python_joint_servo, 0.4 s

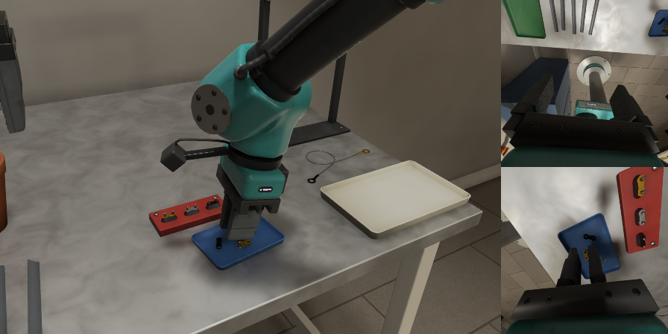R joints -19 55 90 -15 39 -57, 674 -22 42, 0 18 -98, 100 -4 0, 15. L joints -12 20 105 -22 61 24, 561 255 291, 0 0 -100, 0 -100 0, 94. Camera 226 173 423, 78 -37 -51, -40 -91 4
right.servo_j([-0.329, 0.961, 1.574, -0.263, 0.676, -0.990])
right.gripper.move(0.015)
left.servo_j([-0.213, 0.345, 1.836, -0.391, 1.070, 0.422])
left.gripper.move(0.094)

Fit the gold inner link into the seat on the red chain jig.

right.servo_j([-0.318, 0.981, 1.577, -0.273, 0.651, -0.988])
